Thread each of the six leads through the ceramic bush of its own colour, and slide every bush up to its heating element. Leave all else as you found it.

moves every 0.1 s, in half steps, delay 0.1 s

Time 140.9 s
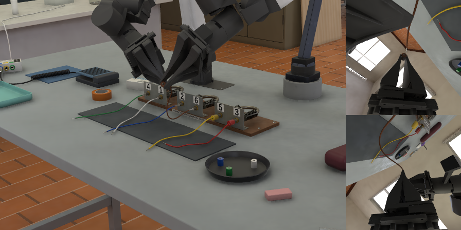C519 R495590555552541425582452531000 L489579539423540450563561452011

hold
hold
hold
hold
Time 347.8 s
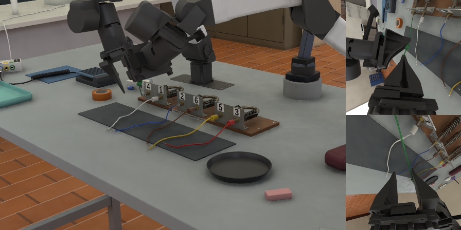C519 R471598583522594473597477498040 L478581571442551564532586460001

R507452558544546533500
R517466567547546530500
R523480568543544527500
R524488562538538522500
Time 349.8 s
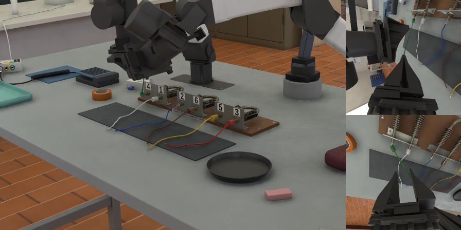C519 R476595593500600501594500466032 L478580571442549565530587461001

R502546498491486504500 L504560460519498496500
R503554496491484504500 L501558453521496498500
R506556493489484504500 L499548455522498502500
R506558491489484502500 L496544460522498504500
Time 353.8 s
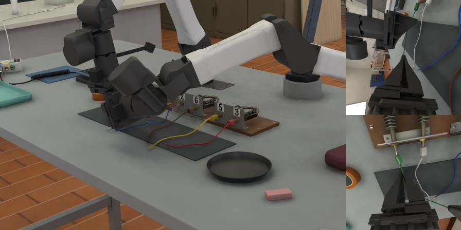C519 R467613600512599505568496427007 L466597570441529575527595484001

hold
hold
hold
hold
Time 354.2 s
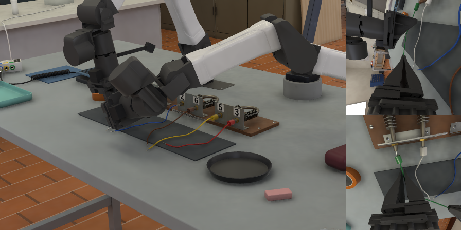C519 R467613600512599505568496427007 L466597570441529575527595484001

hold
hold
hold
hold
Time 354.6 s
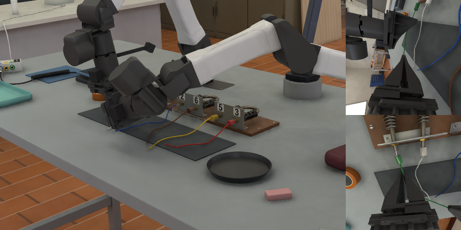C519 R467613600512599505568496427007 L466597570441529575527595484001

hold
hold
hold
R491500514503504505500 L499512485502498498500
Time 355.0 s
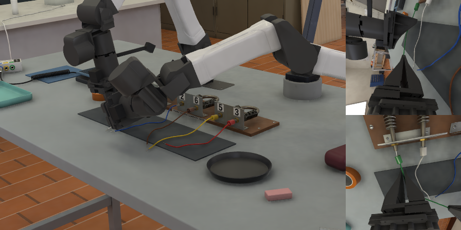C519 R467613600512599505568496427007 L466597570441529575527595484001

R493496515498502508500 L501514484503498496500
R496494520498500508500 L503514484503500496500
R499494526498498508500
R496492528 L506512483501502496500
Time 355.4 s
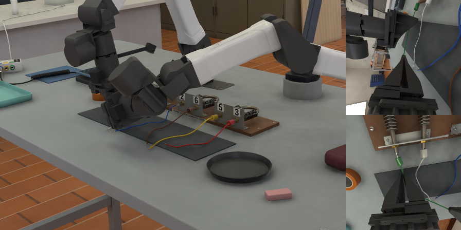C519 R468614601512599505568496427006 L466597570441529575527595484001

R494492527
R493492523 L504512482
R494494521496498507500
R492494519
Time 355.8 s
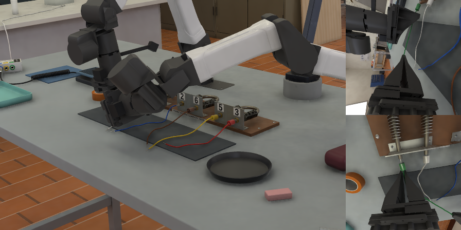C519 R469613603511599505568496427006 L466596570441529575526595484001

hold
hold
hold
hold
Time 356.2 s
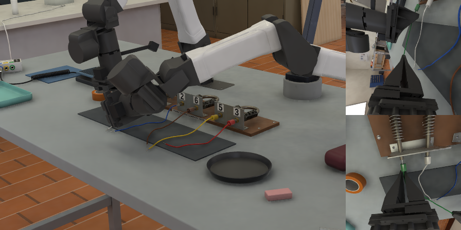C519 R469613604511599504568496427006 L466596570441529576527595484001

hold
hold
hold
hold
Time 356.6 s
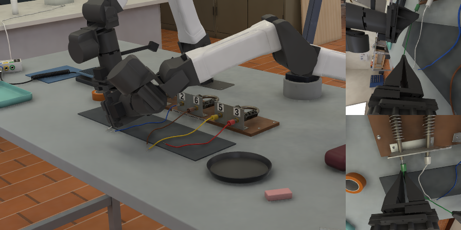C519 R469613604511599504568496427006 L466596570441529576527595484001

hold
hold
hold
hold
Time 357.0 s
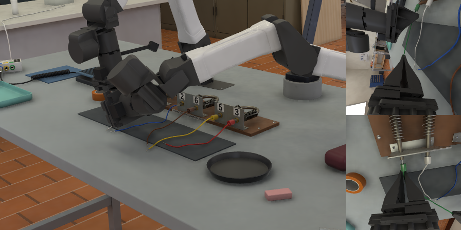C519 R469613604511599504568496427006 L466596570441529576527595484001

hold
R494496511499498506500 L503518484
R496496511496498507500
R499496516 L505516487501502496500
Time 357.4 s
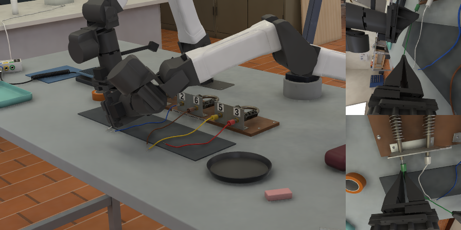C519 R469613604510599503568495427006 L466596570441529576527595484001

R504494521
R508494522499500506500 L503514484
R512494521 L504516482
R512496521 L504522480
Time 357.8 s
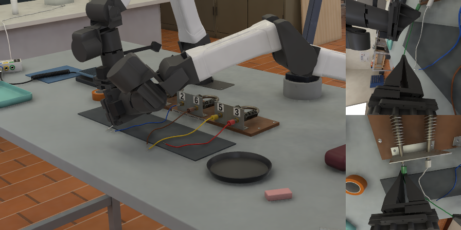C519 R470613605509600502568495427006 L466595570442529576526595483001

R514498523
hold
hold
L502522480503500496500
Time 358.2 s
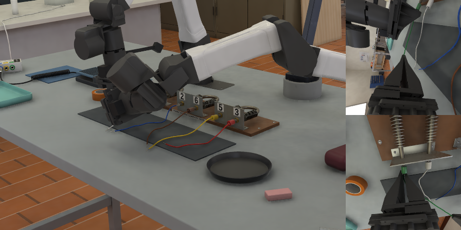C519 R471614606507600500569495427006 L466596569442530576527595483001

hold
hold
L502522482
hold
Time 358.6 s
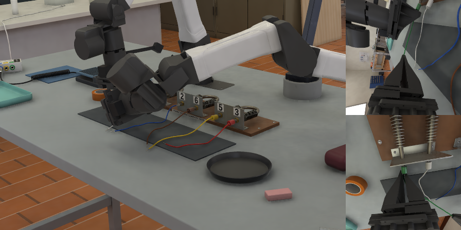C519 R471614606507600500569495427006 L466595569442529576527595483001

hold
hold
hold
hold
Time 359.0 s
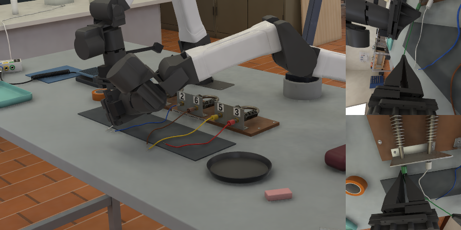C519 R471614606507600500569495427006 L466595569442529576527595484001

R511492516504502503500
R514490511501502504500
R516490509499502506500
R520492510499502506500
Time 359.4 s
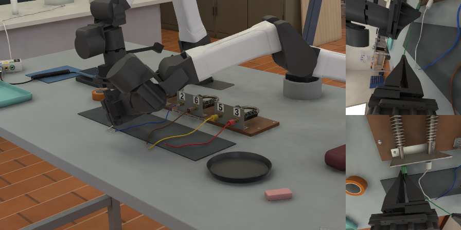C519 R471613605506600499569495427006 L466595569442529576527595484001

R524494511499502504500
R526494513
hold
R520494514502502498500
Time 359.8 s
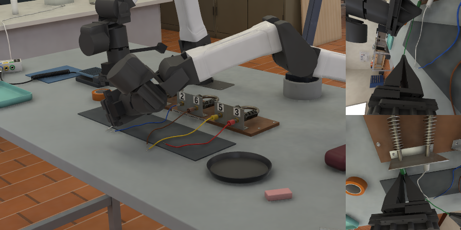C519 R472613605503600497569495428006 L466595568442529576527595484001

hold
hold
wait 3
R506476499494494491538 L504508491502502502500
R493460482485488483500 L506496491501502506500
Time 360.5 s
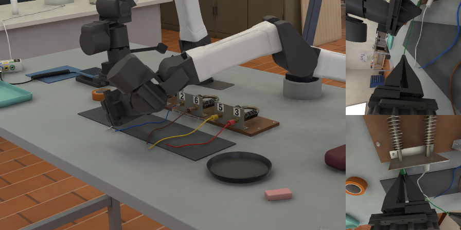C519 R472613605503600496569495427006 L466595568442529576527595484001

R490456469475482474500 L510488490500504508500
R489460453464476468500 L512482490500504510500
R498478451460472463500 L513472488502504513500
R513494456462468458500 L511464488
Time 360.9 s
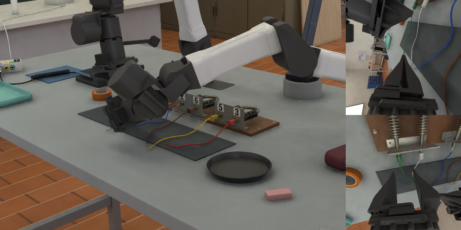C519 R468607600511598483573480434044 L467599568443530577529594485001

R518498453460466455500 L511458488501504516500
R515492448458466457500 L509452487
R510486443453468458500 L509446487500504518500
R510484443453468460500 L509446487
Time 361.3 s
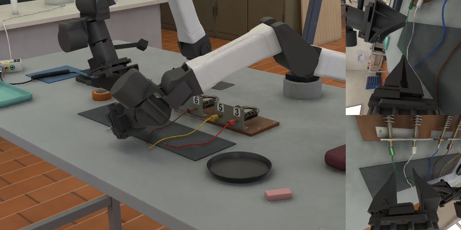C519 R469608595529591472575460448044 L469601568444529577529595485001

R511484445453468460500 L509448487501504516500
R513484447453468460500 L509452487
R512486449453470458500 L509454487
R512486451453470458500 L511456488499504514500
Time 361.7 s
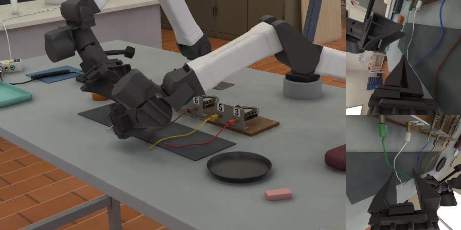C519 R469607586549577459573438471044 L470601568444528578528595486001

R520490451453470458500
R532492451455470458500 L504450491499504516500
R546498454459474461500
R555504462466478465500
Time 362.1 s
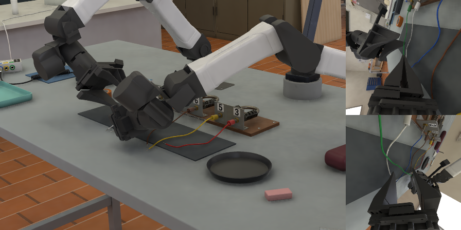C519 R470608579566559453565424494044 L471602567445527579528595487001

R549502471475484472500
hold
hold
hold
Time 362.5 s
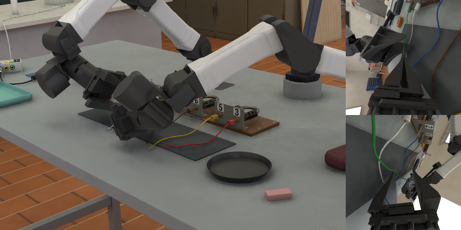C519 R475608576574548453557418506044 L471601567445527579528595487001

hold
hold
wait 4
R503500495499500496460
R503500495499500496460
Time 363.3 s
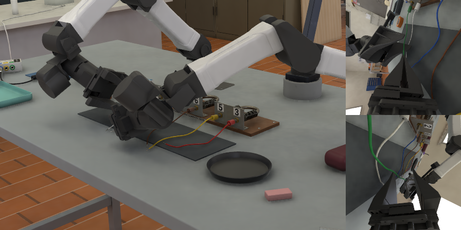C519 R475608576574547452557418507044 L471601567445527579528595487001

R503500495499500496460
hold
hold
hold
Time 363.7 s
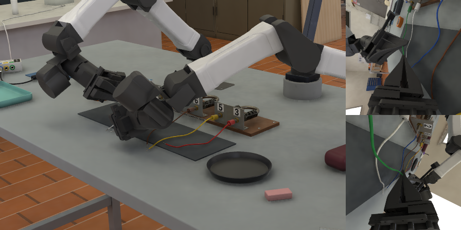C519 R475608576574547452557418507000 L471601567445527579528595487001

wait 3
L500458490497502514521
L498464491
R505502495
R503502496 L498462489498502512522
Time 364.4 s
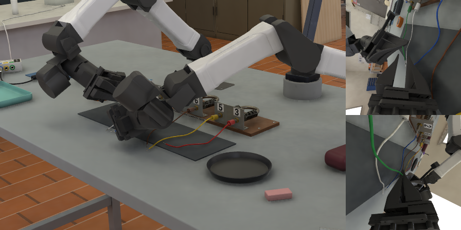C519 R475608576574547452557418507000 L471602567445527579528595487022

R493500503507506504500 L502456482492500509500
R484498509516510513500 L506448473487498505500
R474500515527518520500 L512440462481498504500
R465498520534522525500 L517438455475500501500
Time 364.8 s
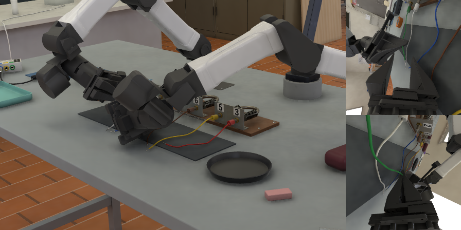C519 R475609577573550453557418501000 L472601566446529579528595484044

R451488512536526532500 L522464451472500496500
R438482506538528534500 L527498457471502490500
R434484505540530535500 L532530464473502484500
R433486507542530535500 L537552471474504478500
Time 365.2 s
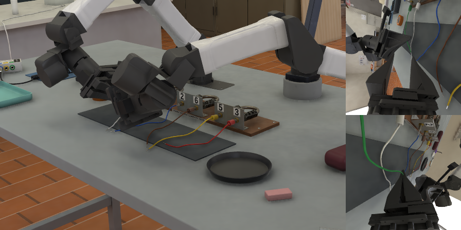C519 R471608579563565457564425481000 L473592561445536575524593472044

R435484507542530535500 L536566473474504476500
R439482508542530535500 L540570473475504474500
R441480509540532535500 L544566472475502474500
R445482509538534534500 L547558471475502474500
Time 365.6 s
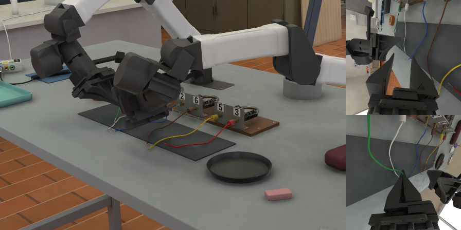C519 R465609581551579466568439459000 L476595558448547572526588461044

R449488518536540532500 L552564474475504472500
R452494525534544531500 L556568477475504472500
R454494523530548535500 L548542475473504482500
R456496524526550534500 L529500469467502500500
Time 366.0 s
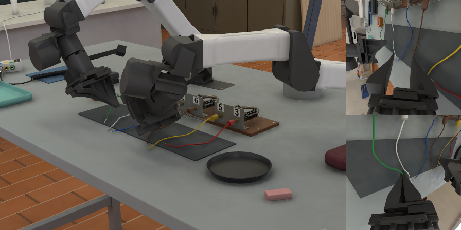C519 R460609583537589473565454439000 L482602557455558568533581453044

R452496523523552535500 L515470466464502507500
R447494520521552537500 L509456465465504509500
R446494516521552539500 L522474472467506500500
R446492514519550538500 L545512480473510484500
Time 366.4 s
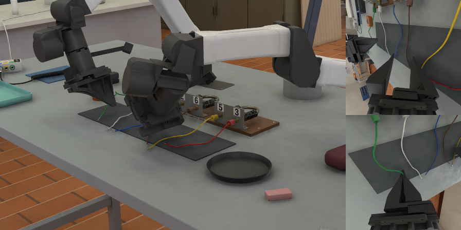C519 R457610587522595479555470422000 L483599553453565560529575441044

R451490512519550538500 L550526486473508482500
R453490511519548538500 L540514486471508490500
R462490509514538531500 L520490484473506503500
R471488504 L501456484
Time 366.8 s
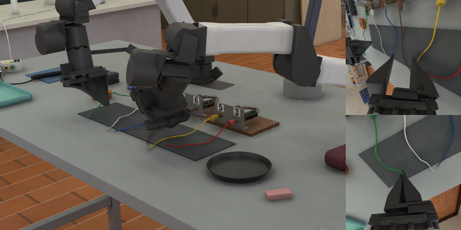C519 R452610589505599486541485410000 L490606552464575555536566434044

hold
hold
L485458495
R492488498500508512500 L495484495490504508500
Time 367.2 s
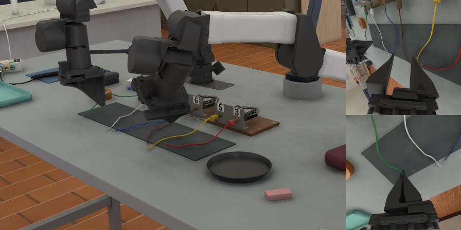C519 R450610589501599488537489408000 L489600551459575552532565431044

R485492501504518519500 L504500491485504501500
R481500504509528524500 L513504486478506498500
R479510502511532529500 L520488482474506497500
R480514500509530528520 L524484480470508496500
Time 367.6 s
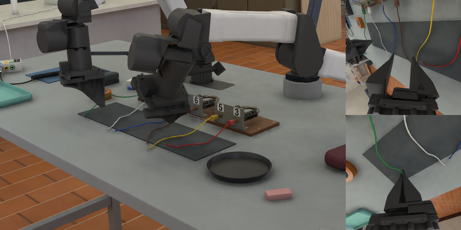C519 R449612590496600493530495405000 L489600549459578548531561427044

L524500480471508492500
R483498494500516518500 L526534481472510486500
L540592486475510472500
R484480491 L550630486477510465500
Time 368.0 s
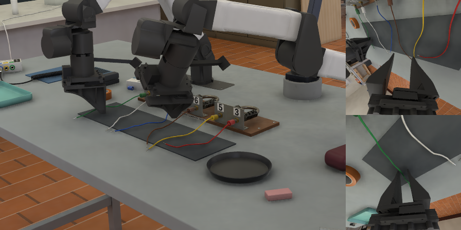C519 R448615591490599498522500402020 L491597546459583539528552420044

R488464489 L546628485476510467500
R490444488496500509500 L525572477471510484500
R495418487495492505500 L488480469463512513500
R504402501496484499500 L471424463460512529500
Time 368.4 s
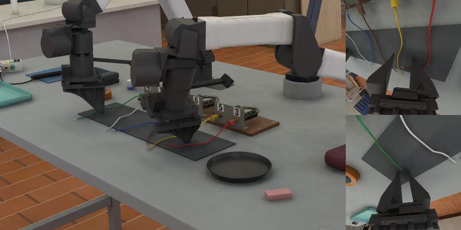C519 R448613590489599498521500402020 L499614545478591535536540416044

R520414543502472490500 L464384454454512538500
R541440590510462482500 L464364454455510540500
R552466627513456474500 L475390460459510531500
R554484648516452473509 L488430469462508519500
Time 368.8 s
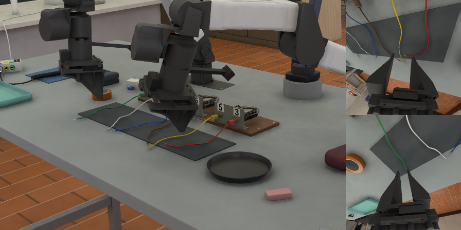C519 R449604596492600498533500405020 L496602540467592520527530408044

R557496654516448473500 L499464475465508509500
R554494646513444474500 L505478475466508505500
R551490641513440478500 L508480469466508507500
R545486640512440480500 L508482459465506511500
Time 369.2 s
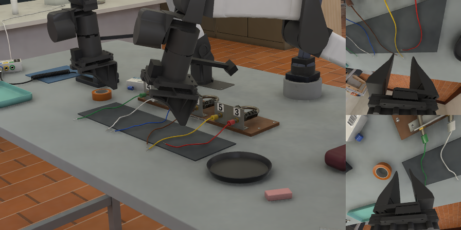C519 R456605618504600506551503414029 L499602537470595510526518405044

R543488639512440480500 L508488449465506511500
R542490637514442480500 L503490444464506515500
R538492626514446480500 L499492445466506516500
R532492604511454484500 L498492451471504512500
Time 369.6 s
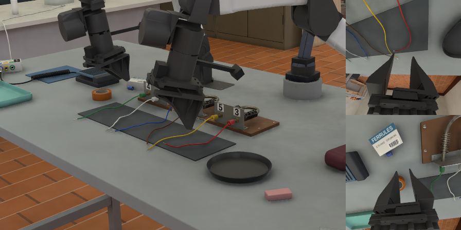C519 R462605636511599513569502428029 L503605532472596499524506403044

R522490572
hold
hold
hold
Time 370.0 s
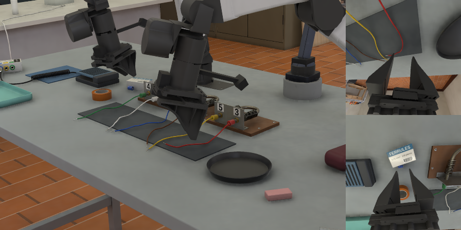C519 R463605643513598516578500437029 L503607529470595493523500403044

L495472487
hold
hold
hold
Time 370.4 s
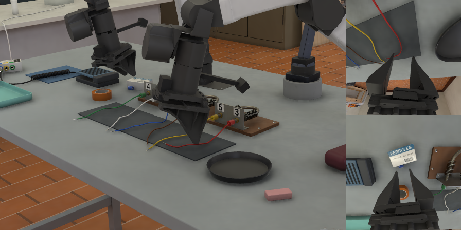C519 R463605643513598516578500438029 L503608529471595493523500403044

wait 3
R499516514504496499497
R491538514504494499497
R487548516
R483550513504494499500
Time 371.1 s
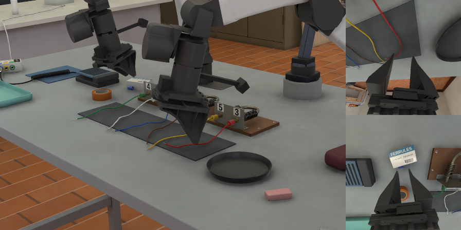C519 R463607644514598517579499439026 L503608529471595493523500403044

R484542511
hold
hold
hold
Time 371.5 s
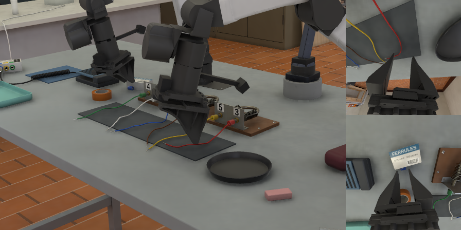C519 R462610644514598517580499440026 L503608529471595493523500403044

hold
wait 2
R500518508 L488510498495490505478
R502524509 L485546505498478500500
R504530509 L486560509498474498500
